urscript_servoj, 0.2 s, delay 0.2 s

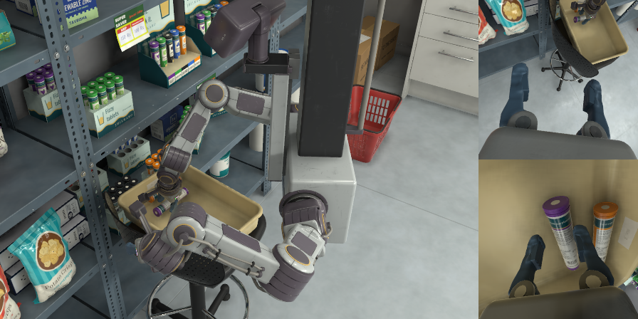R joints 114 2 46 89 62 -14 118, 431 -137 664, 15 -27 -95, 78 -56 28, 38. L joints 161 65 48 81 82 -62 48, 372 334 982, 30 -70 -64, -93 -37 -3, 72. Torso joints 252. Base. Camera 163 1107 1815, 3 -79 -62, -100 -4 0
servoj([1.9827, 0.0380, 0.7972, 1.5540, 1.0905, -0.2423, 2.0669]) # right
rq_move(122) # right
servoj([2.8156, 1.1266, 0.8310, 1.4072, 1.4252, -1.0746, 0.8445]) # left
rq_move(0) # left
set_torso([0.252])
set_base([0.000, 0.000, 0.0000])

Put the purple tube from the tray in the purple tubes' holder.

servoj([1.9328, 0.0314, 0.7313, 1.2322, 1.0207, -0.6101, 1.7093]) # right
servoj([2.8161, 1.1253, 0.8293, 1.4052, 1.4264, -1.0759, 0.8418]) # left
